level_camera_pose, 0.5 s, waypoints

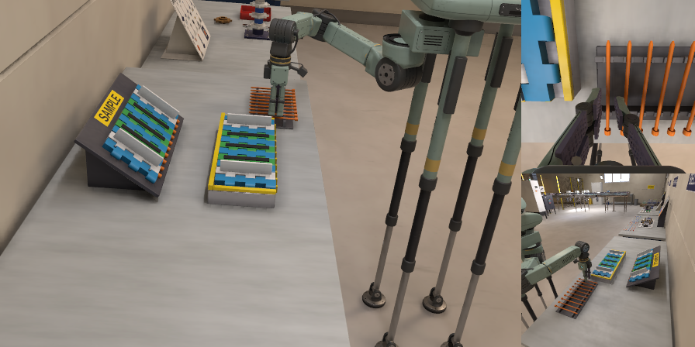R 101 709 1782, 0 100 0, 1 0 100, 19. Base. Camera 769, 3 47 88, 100 -7 0
R525677695500600500501500600019 B500500500

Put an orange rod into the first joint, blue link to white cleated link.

R525685695500600500503500600019
